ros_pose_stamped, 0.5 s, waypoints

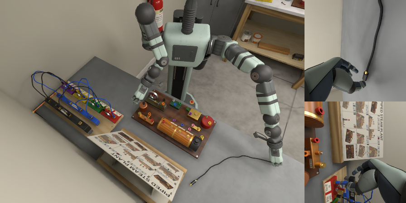R 444 -250 202, 2 -56 -83, 99 -11 10, 14, tips 12 21 105, 13 58 105, 6 36 62, -8 34 56. L 640 553 34, 9 57 -82, -99 16 0, 17, tips 13 -19 105, 13 -60 106, 6 -37 62, -8 -33 55. Base. Camera 909 -46 994, -50 -12 -86, -15 99 -5
right_pose: {position: {x: 0.4444, y: -0.2495, z: 0.2016}, orientation: {x: 0.722, y: 0.628, z: -0.183, w: 0.226}}
right_gripper: {position: 0.0139}
right_thumb: {thumb_x: 0.0122, thumb_y: 0.0206, thumb_z: 0.1049}
right_index: {index_x: 0.0130, index_y: 0.0579, index_z: 0.1052}
right_middle: {middle_x: 0.0057, middle_y: 0.0363, middle_z: 0.0621}
right_ring: {ring_x: -0.0084, ring_y: 0.0339, ring_z: 0.0555}
left_pose: {position: {x: 0.6405, y: 0.5525, z: 0.0343}, orientation: {x: -0.617, y: 0.727, z: 0.196, w: 0.227}}
left_gripper: {position: 0.0166}
left_thumb: {thumb_x: 0.0132, thumb_y: -0.0191, thumb_z: 0.1045}
left_index: {index_x: 0.0131, index_y: -0.0597, index_z: 0.1057}
left_middle: {middle_x: 0.0056, middle_y: -0.0369, middle_z: 0.0625}
left_ring: {ring_x: -0.0083, ring_y: -0.0334, ring_z: 0.0549}
base: {forward: 0.0000, left: 0.0000, turn_left: 0.000}

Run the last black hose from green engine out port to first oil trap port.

right_pose: {position: {x: 0.4447, y: -0.2493, z: 0.2015}, orientation: {x: 0.722, y: 0.628, z: -0.183, w: 0.226}}
right_thumb: {thumb_x: 0.0122, thumb_y: 0.0207, thumb_z: 0.1049}
right_index: {index_x: 0.0130, index_y: 0.0582, index_z: 0.1052}
right_middle: {middle_x: 0.0056, middle_y: 0.0371, middle_z: 0.0617}
right_ring: {ring_x: -0.0084, ring_y: 0.0334, ring_z: 0.0555}
left_pose: {position: {x: 0.6399, y: 0.5521, z: 0.0384}, orientation: {x: -0.624, y: 0.705, z: 0.227, w: 0.249}}
left_gripper: {position: 0.0168}
left_thumb: {thumb_x: 0.0131, thumb_y: -0.0193, thumb_z: 0.1045}
left_index: {index_x: 0.0131, index_y: -0.0595, index_z: 0.1057}
left_middle: {middle_x: 0.0055, middle_y: -0.0369, middle_z: 0.0626}
left_ring: {ring_x: -0.0083, ring_y: -0.0334, ring_z: 0.0550}
base: {forward: -0.0001, left: 0.0000, turn_left: 0.000}
